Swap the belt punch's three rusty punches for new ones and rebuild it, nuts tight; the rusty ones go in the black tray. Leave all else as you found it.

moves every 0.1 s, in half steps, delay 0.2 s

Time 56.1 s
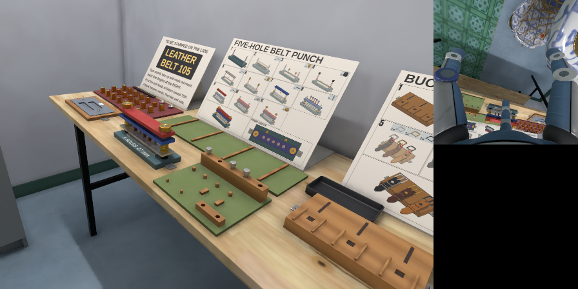C526 R398539316500600499440501580142t500418647i571541647m429541647e322448323

hold
B502499500
B507495501
B513489503
B519484504
B525480505
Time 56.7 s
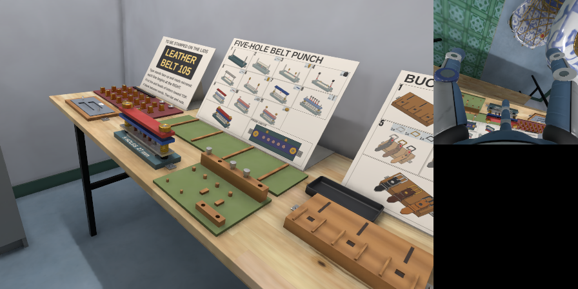C526 R400539317500600499440501580142t500418647i571541647m429541647e324448324

B531475507
B536471508
B540468508
B543466509
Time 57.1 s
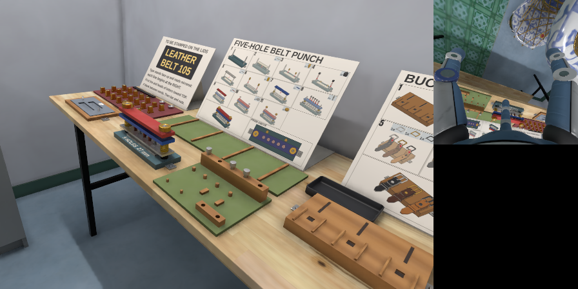C526 R416539318500600499438501579142t500418647i571541647m429541647e338448323

B546463510
B548462510
B549462510
B549461510
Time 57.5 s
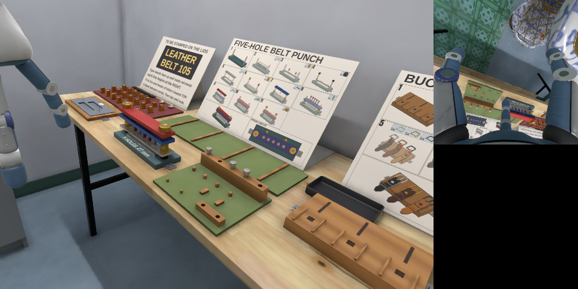C526 R442539320500600499436501577142t500418647i571541647m429541647e362448323

B547462510
B545464509
B542467509
B538470508
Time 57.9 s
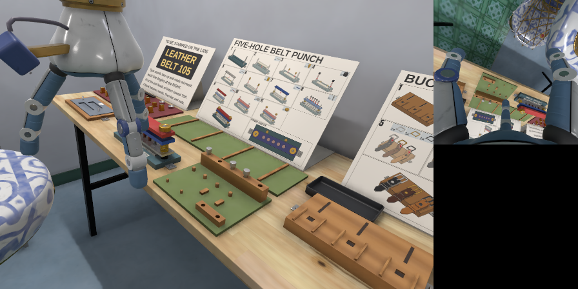C526 R469539323500600499434500575142t500418647i571541647m429541647e390448324

B534473507
B529477506
B523481505
B516486503
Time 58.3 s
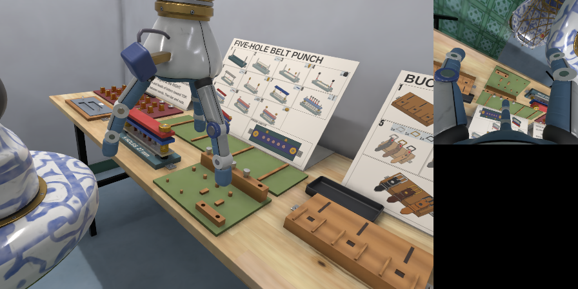C526 R490539327500600499432500573142t500418647i571541647m429541647e411448326

B510492502
hold
hold
hold
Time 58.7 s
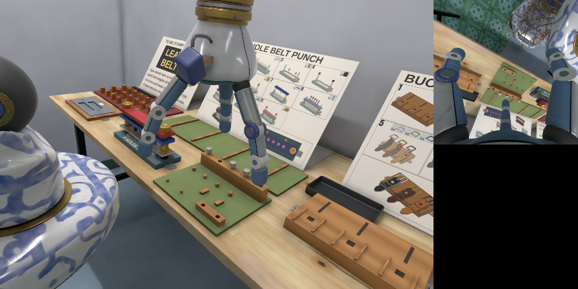C526 R498539328500600499431500573142t500418647i571541647m429541647e421448327

hold
hold
hold
R491504526500534500500t500503500i497499500m503499500
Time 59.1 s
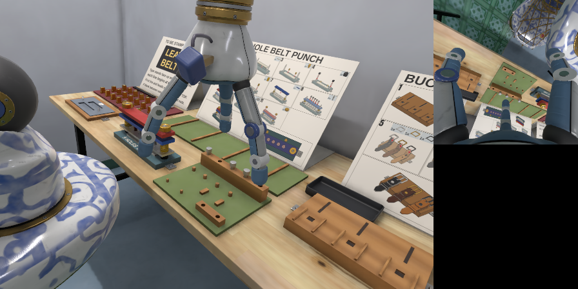C526 R498539328500600499431501573142t500418647i571541647m429541647e422448327

R481508553500570500500t500509500i493496500m507496500
R474510567500590500500t500512500i490494500m510494500
R471514575502602501500t500510500i491494500m509494500
R472514579502606501500t500508500i491495500m509495500
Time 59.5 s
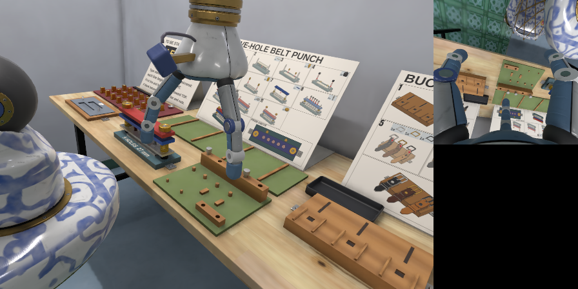C526 R495541336500600499460501592136t500424647i566538647m434538647e420449327

R471512581502606501500t500506500i491495500m509495500
R469514580502606501500t500505500i491495500m509495500
R472514579502606501500t500505500i491495500m509495500
R472514579502606501500t500507500i491495500m509495500
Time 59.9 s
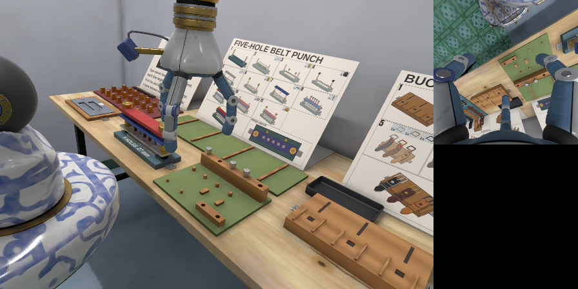C526 R489544354500600498540501592111t500435647i554531647m446531647e418448329

R471514581504608501500t500508500i490494500m509494500
R472512579504606501500t500508500i490494500m509494500
R472512579502606501500t500508500i490494500m510494500
R472514579502606501500t500508500i490494500m510494500
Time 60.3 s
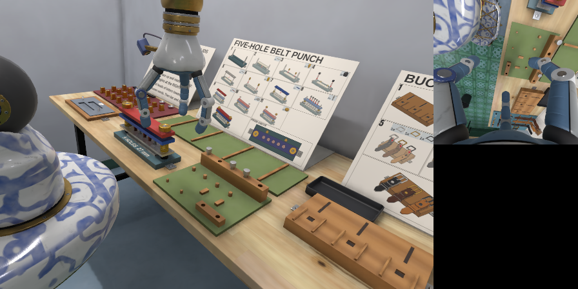C526 R482547371500600499594500533089t500443647i544525647m456525647e420448333

R470514578502606501500t500508500i489494500m511494500
R471512581502606501500t500510500i489494500m511494500
R471514581503606499500t500512500i495497500m505497500
R472516579503606499500t500512500i495497500m505497500
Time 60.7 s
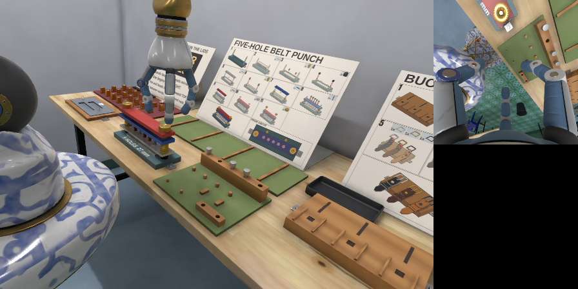C526 R476550389500600498589499454064t500453647i532518647m468518647e425448339

R473518575502604501500t500513500m503498500
R478526560502588501500t500510497i484491494m516491494
R486532540502564501500t500502499i499499499m502499499
R493524521502536501500t500501500m499501500
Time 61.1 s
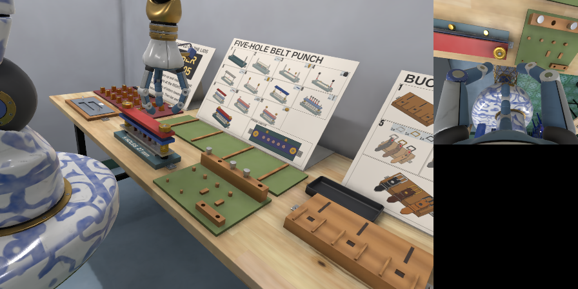C526 R470554406500600499530499405045t500468647i526515647m474515647e432449347

R499512508503512499500t500500501
R500504500
Ri501501501
hold
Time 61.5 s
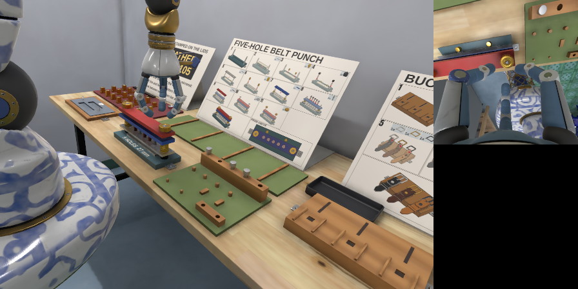C526 R469559410500600500507500400040t500471646i524514646m476514646e435450351

hold
R508512503
R513526505
R513534505
R509536503
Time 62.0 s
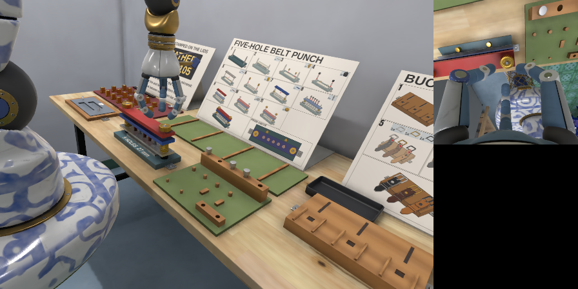C526 R469560410500600500507500400041t500471646i525514647m476514646e436450352

R504530501
R500520500
hold
hold
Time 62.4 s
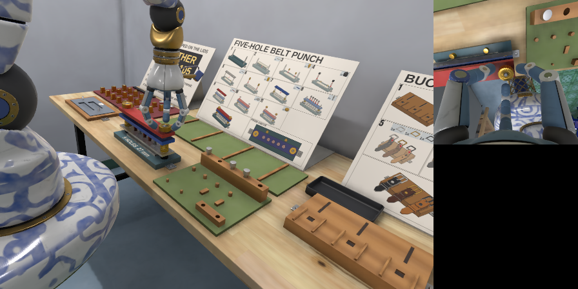C526 R471567411500600500507500400041t500471646i525514647m476514646e441452357

hold
Rt500504500i495497500m504498500
hold
Rt500504500i495497500
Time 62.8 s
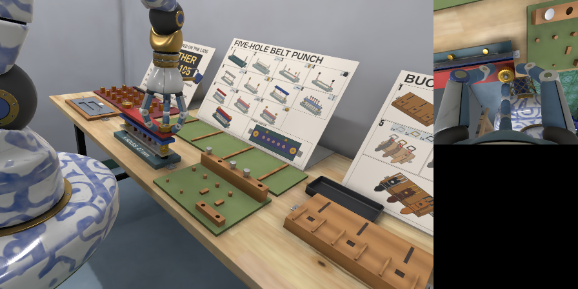C526 R471568411500600500507500400041t500471646i525514647m476514646e441452357

Rt500504500i495497499m504498500
Rt500504500i495497499m503498500
Rt500504500i496497500m503498500
R500500500t500504500i501500500m504498500
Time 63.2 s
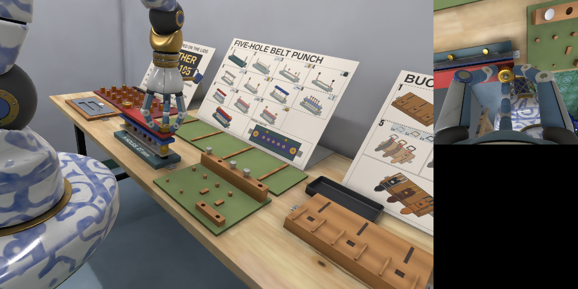C526 R471568411500600500507500400030t500477646i519511647m480512646e441452357

Rt500504500i501500500m499500500
Rt500508496i487493493m511493494
Rt500516492i476487487m521488488
Rt500517491i475486485m523487486
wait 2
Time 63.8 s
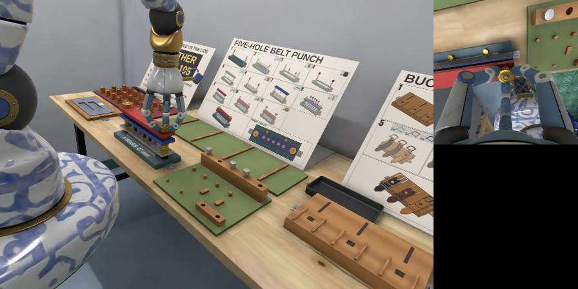C526 R471568411500600500507500400023t500481646i517510646m482510646e441452357

R500498500500450500500
R500498500500400500500
R500500500500384500500i479485487m524491487
R498498499500384500500
R499498497500384500500i481484487m525492487
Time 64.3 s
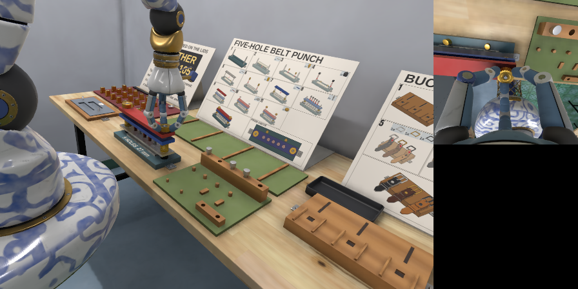C526 R471568411500600500543500410023t500481646i515512646m481508646e442452357

R501500498500382500500
R501500498500382500500
R501498498500382500500
R501498498500384500500t500519490i476483484m527489484
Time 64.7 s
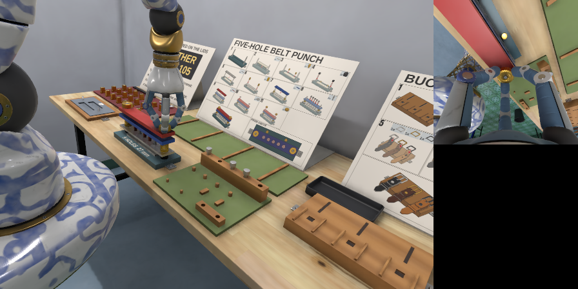C526 R471568411500600500597500477023t500481646i516510646m482509646e443452356

R501500498500384500500t500522488i473482481m529488482
R500500500500384500500t500524486i470481477m531486478e519502490
R500498500500384500500m531485479
R502498501500382500500
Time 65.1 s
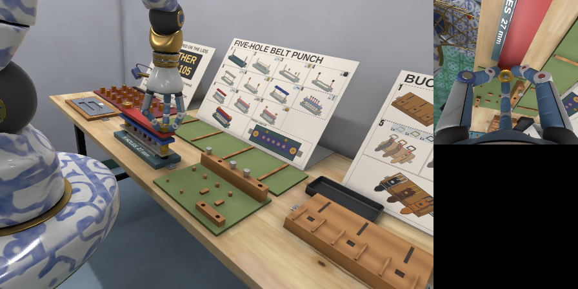C526 R471568411500600500578500562023t500481646i517509646m483510646e445453354

R500500500500382500500m530485479
R500498500500384500500
R500498500500384500500
R500500500500384500500e527508484
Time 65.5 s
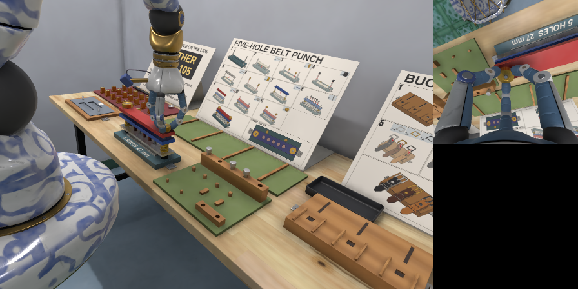C526 R471568411500600500499500600022t500481645i517509646m484510645e449453352

R500498500500384500500
R500498500500384500500
R498500499500382500500
R498500499502382501500
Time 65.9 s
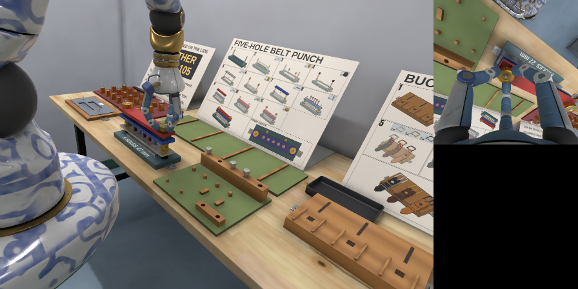C526 R471568411500600500422500562022t500481645i517509646m484511645e455455349

R498498499502384501500i468483477m529484479e544518478
R498498499500384500500
R498500499500384500500t500518491i475487485m523487486
R498500499502384501500t500506497i491495496m509496496
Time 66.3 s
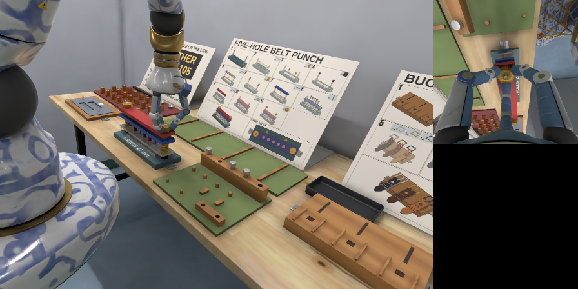C526 R472568411500600500403500477022t500481645i517509646m484510645e463458345

R499500497502400501500t500499500i500499500m500501500
R498500499500484500500t500499500i501500500m500501500
R498500499500572500500t500499500i502500500m499502500
R498500499500610500500t500499500i502501500
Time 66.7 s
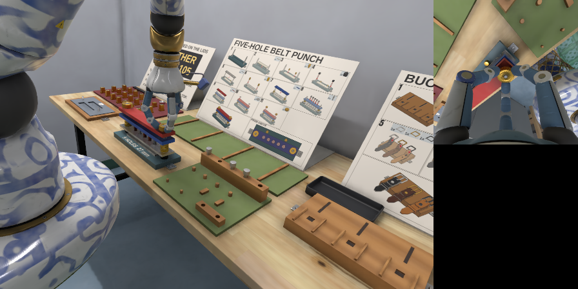C526 R472568411500600500453500412025t500479646i518509646m482510646e474464341

R500500500500616500500t500498499i502502499m497502499
R502498501500616500500t500498499
R500498500500618500500i501501500m498501500
R500498500500618500500i502501500
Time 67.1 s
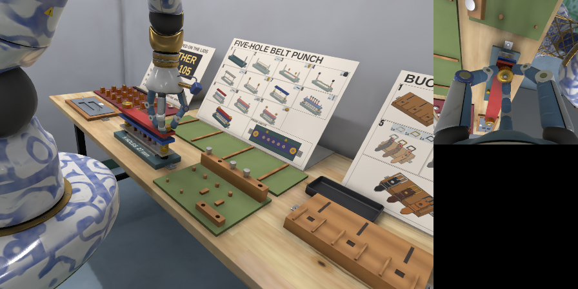C526 R471568411500600500407500463029t500477646i520510646m481512646e464459345

R502500501499616502500t500499501i501502501m498500501
R500500500499614502500t500499501
R500498500498614499500t500499501
R500498500498616499500
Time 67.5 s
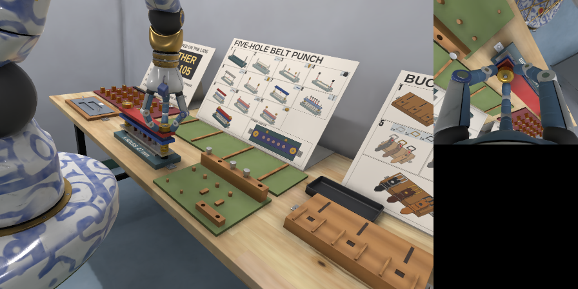C526 R471568411500600500414500551034t500475645i522512646m479513646e455455349

R502500501500616500500m499500501
R502500501500616500500
R500500500500616500500e490498505
R500500500500616500500
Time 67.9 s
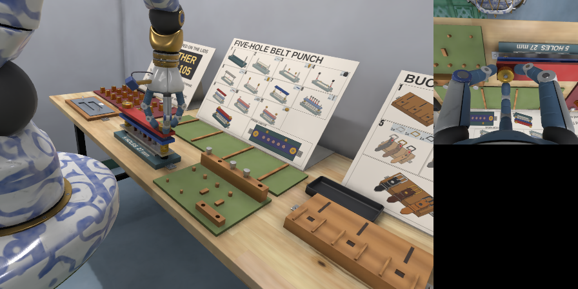C526 R471568411500600500496500600036t500474646i523513647m477513647e448453353

R501500498500616500500
R500498500500616500500
R500498500500616500500
R500500500502616501500
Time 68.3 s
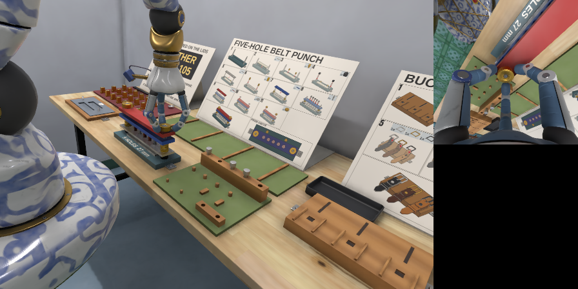C526 R471568411500600500568500573036t500474646i523513647m477513647e447453354

R500500500500616500500
R500500500499616502500
R500500500500616500500t500502500i497498500m503498500
R500498500500616500500t500505500i495497500m505497500
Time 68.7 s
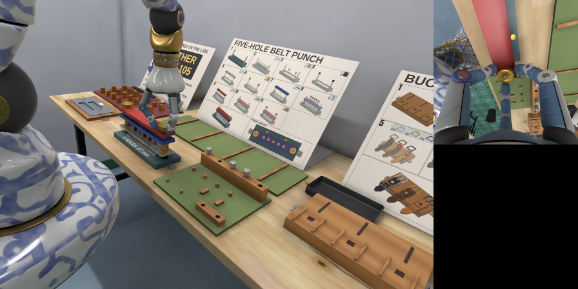C526 R471568411500600500600500492036t500474646i523513647m477513647e444452355

R500498500500616500500
R500500500500616500500t500505500i495497499m505497499
R500500500500608500500t500505500i495497499m501499499
R500500500500566500500t500501500i498499499m502498499
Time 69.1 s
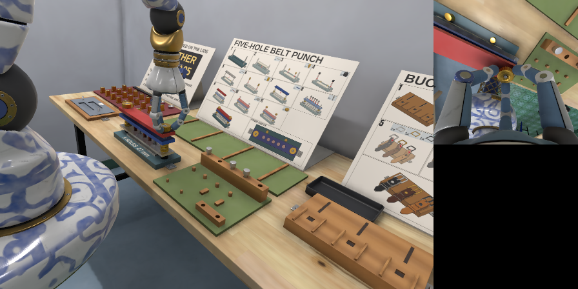C526 R471568411500600500556500417028t500478646i519511647m480511647e441452357

Rt500510495i486493493m514490493
Rt500519490i475487484m525484484
R500500500500500500500m524485485
R500498500500492500500t500520489i473486482m527483482
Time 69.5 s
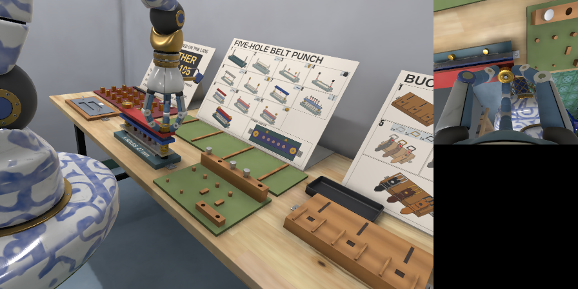C526 R471568411500600500507500400025t500479647i518509647m482511647e440452357

R500498500500450500500t500521488i472485481m528483481
R500498500500406500500t500522488i472485481
R498498499500386500500t500521489i473485482e512500490
R498498499501384498500t500520489i474484483m528485482
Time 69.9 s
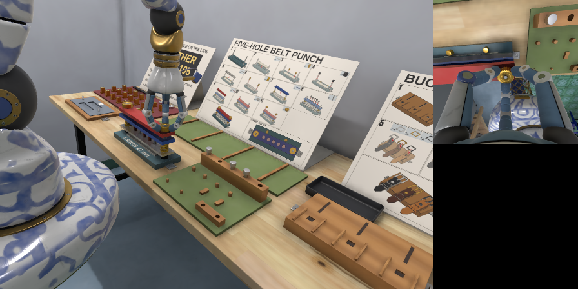C526 R471568411500600500523500403023t500481646i516510646m482509646e441452357

R501498498500384500500
R501498498500384500500i475484483m528486482
R501498498500384500500
R501498498500382500500
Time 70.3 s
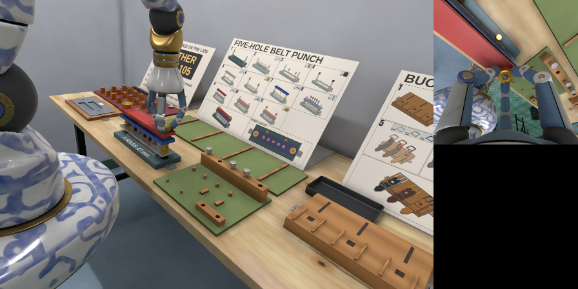C526 R471568411500600500590500456023t500481646i516510646m482509646e443453356

R501498498500382500500
R501498498502384501500i476486484m528487483
R501498498500384500500e517502489
R501498498500384500500
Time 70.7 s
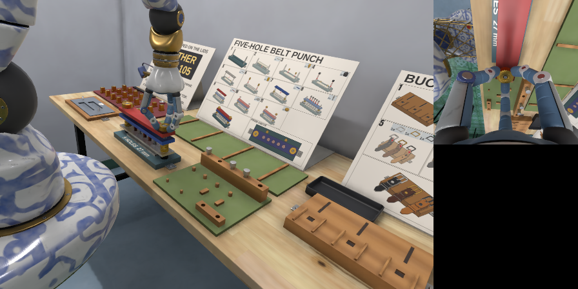C526 R471568411500600500590500544023t500480646i516509646m482509646e445453355

R503498499500384500500
R502498501500384500500
R502498501500384500500
R502498501500384500500
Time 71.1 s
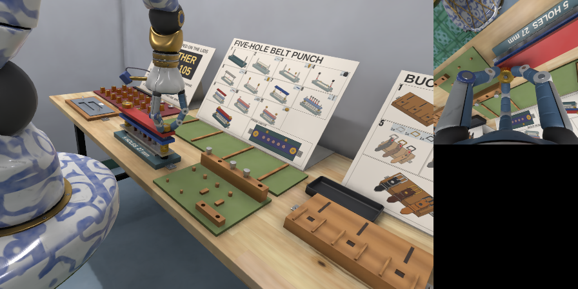C526 R471568411500600500522500598023t500481646i516509646m483510646e448453352

R500498500500384500500e524506485
R500498500500382500500
R500498500502382501500
R500498500502384501500
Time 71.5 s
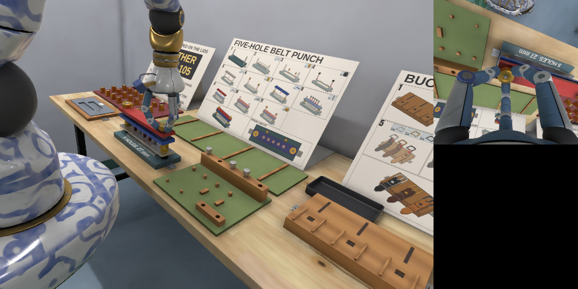C526 R471568411500600500438500578023t500481646i516509646m483510646e453454350

R500498500500384500500
R497498501500384500500e543516481
R497498501500384500500
R498498499502384501500t500515493i480489489m521489489
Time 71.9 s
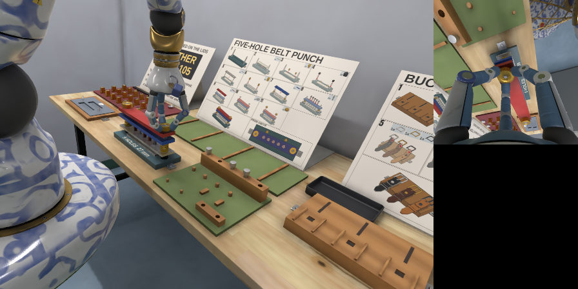C526 R472568411500600500400500499023t500481645i516509646m483510646e460457347

R498498499502384501500t500505498i493496497m507496497
R498498499500400500500t500499500i501500500m499500500
R498498499500484500500t500499500i501501500m499501500
R498500499500572500500t500499500i501501500
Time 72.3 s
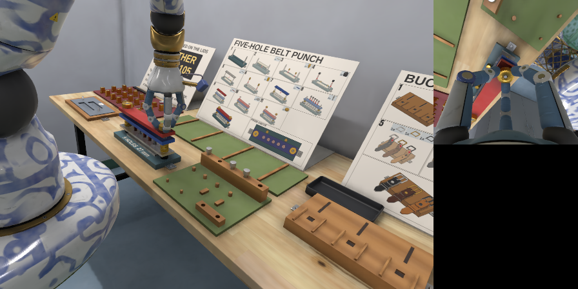C526 R472568411500600500438500421023t500480646i517509646m482510647e471462342

R498500499500610500500t500498499i501501499m499501499
R500500500500618500500t500497499i502502499m497502499
R500498500500618500500
R499498502500616500500t500499500i503502500
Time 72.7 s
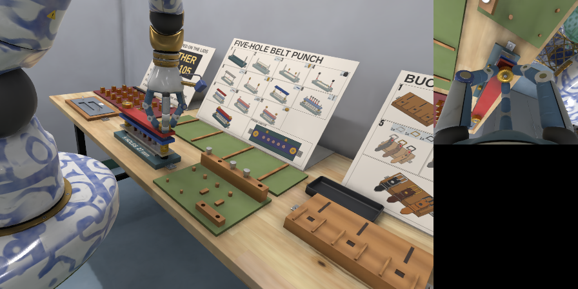C526 R471568411500600500418500443028t500477646i519511647m481511647e466460344

R500500500498616499500t500499501m498501501
R500500500498616499500i502501501
R502498501500616500500t500499501
R502498501500616500500
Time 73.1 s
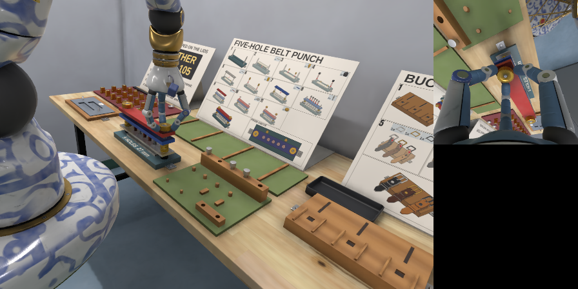C526 R471568411500600500405500530034t500475646i522512646m478513646e456455348

R500500500499616502500
R500500500499616502500e487496506
R500498500500616500500
R500500500500616500500
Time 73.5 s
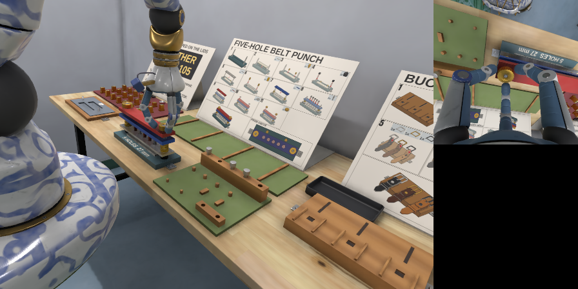C526 R471568411500600500464500593037t500474647i523513647m477513647e450454352

R500500500500616500500
R501500498500614500500
R500498500500616500500
R500498500500616500500
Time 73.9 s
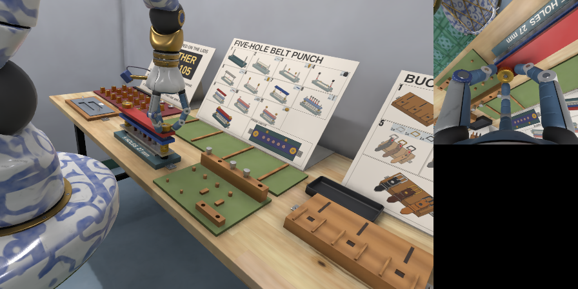C526 R471568411500600500551500586037t500474647i523513647m477513647e447453353

R500500500500616500500
R500500500499616502500
R500500500499616502500
R500500500500616500500t500503500i497499500m503498500
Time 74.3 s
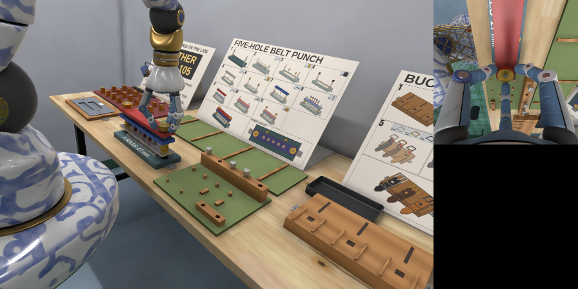C526 R471568411500600500599500515037t500474647i523513647m477513647e444452355

R500498500500616500500t500505500i495497500m505497500
R500498500500616500500t500505500
R500500500500616500500t500505500i495497500m505497500
R500500500500608500500t500505500i495497500m505497500
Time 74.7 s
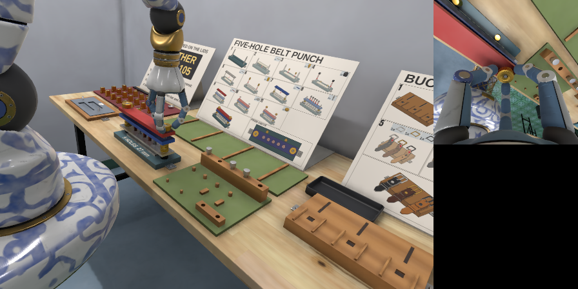C526 R471568411500600500573500432032t500476647i521512647m479512647e442452356

R500500500498566499500t500501499i498499499m502498499
R500500500498522499500t500509496i488494494m512492494
Rt500517492i479489487m521487487
Rt500522489i473485482m527483482
